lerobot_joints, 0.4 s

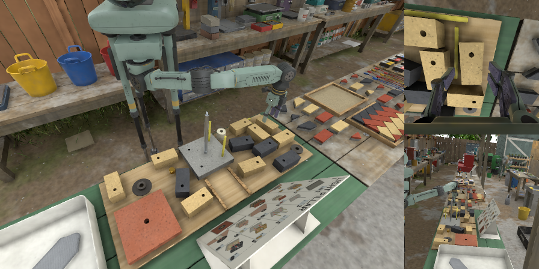R joints -46 106 -102 53 -70 90 -113, 427 636 95, 0 0 -100, -51 86 0, 70. Torso joints 617. Base. Camera 1145 189 715, -70 9 -70, 12 99 1
{"j1.pos": -46.3, "j2.pos": 105.9, "j3.pos": -102.1, "j4.pos": 52.8, "j5.pos": -70.0, "j6.pos": 90.4, "j7.pos": -113.3, "grip.pos": 58, "t1.pos": 617.3, "forward.pos": 0.0, "left.pos": 0.0, "turn_left.pos": 0.0}

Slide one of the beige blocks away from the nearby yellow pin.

{"j1.pos": -45.9, "j2.pos": 105.8, "j3.pos": -102.8, "j4.pos": 54.0, "j5.pos": -69.9, "j6.pos": 89.2, "j7.pos": -112.9, "grip.pos": 58, "t1.pos": 617.3, "forward.pos": 0.0, "left.pos": 0.2, "turn_left.pos": 0.0}
